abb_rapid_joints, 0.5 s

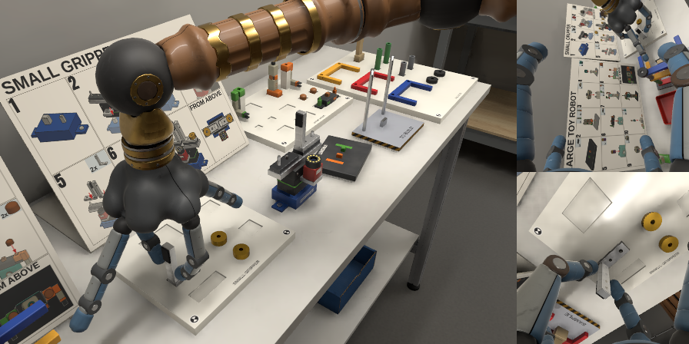R joints 5 79 -93 75 80 -84 -112, 697 143 909, 0 0 -100, -100 -6 0, 26, tips 0 -23 179, 146 0 158, 0 23 179, -144 0 159. L joints 80 55 -50 99 102 -89 33, 659 499 1186, 51 -70 -50, -86 -48 -19, 195, tips 0 110 179, 110 0 179, 0 -110 179, -110 0 179. Torso joints 355. Camera 296 391 1387, 55 -60 -58, -75 -67 -1
T_ROB_R: MoveAbsJ [4.6,78.9,-93.1,74.8,80.0,-84.0,-112.4], vmax, fine, tool0;
T_ROB_R: g_MoveTo 26.5;
T_ROB_R: Set_thumb [0.0,-23.0,178.7];
T_ROB_R: Set_index [145.8,0.0,157.6];
T_ROB_R: Set_middle [-0.1,23.1,178.8];
T_ROB_R: Set_ring [-144.1,0.2,159.3];
T_ROB_L: MoveAbsJ [80.2,55.1,-49.6,98.6,102.0,-89.3,32.8], vmax, fine, tool0;
T_ROB_L: g_MoveTo 195.4;
T_ROB_L: Set_thumb [0.0,109.8,178.8];
T_ROB_L: Set_index [109.9,0.0,178.8];
T_ROB_L: Set_middle [0.0,-109.9,178.8];
T_ROB_L: Set_ring [-109.9,0.0,178.8];
Set_torso [355.5];

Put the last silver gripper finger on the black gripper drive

T_ROB_R: MoveAbsJ [4.5,78.3,-94.5,74.3,79.6,-82.3,-112.5], vmax, fine, tool0;
T_ROB_R: g_MoveTo 0.0;
T_ROB_R: Set_thumb [0.0,-13.7,178.8];
T_ROB_R: Set_index [145.7,0.0,157.8];
T_ROB_R: Set_middle [-0.1,13.9,179.1];
T_ROB_R: Set_ring [-146.3,0.2,157.2];
T_ROB_L: MoveAbsJ [80.2,55.2,-49.5,98.6,102.1,-89.3,32.9], vmax, fine, tool0;
